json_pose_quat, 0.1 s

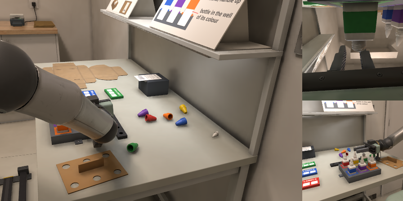R 428 138 107, 1 100 -4, -100 0 -6, 26. Base. Camera 292 -695 465, 37 84 -39, 92 -38 5
{"arm": {"position": [0.428, 0.138, 0.107], "rotation": [0.506, -0.525, 0.496, 0.471], "gripper": 0.026}, "base": [0.000, 0.000, 0.000]}

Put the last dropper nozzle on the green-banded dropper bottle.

{"arm": {"position": [0.460, 0.113, 0.110], "rotation": [0.532, -0.593, 0.472, 0.377]}}
